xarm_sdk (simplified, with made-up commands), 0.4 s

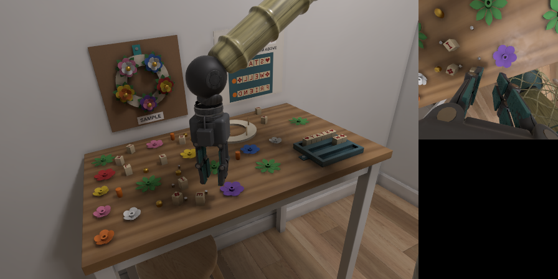R 580 129 866, -6 5 -100, -74 -67 1, 31. Base. Camera 123 391 1235, 77 -44 -46, -53 -84 -9
arm.set_servo_cartesian([579.6, 129.1, 866.1, 179.5, 4.6, -48.1])
arm.set_gripper_position(237)
base.move(0.0, 0.0, 0.0)

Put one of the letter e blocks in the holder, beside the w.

arm.set_servo_cartesian([582.6, 176.8, 852.0, 180.1, 0.3, -39.8])
base.move(0.0, 0.1, 0.0)
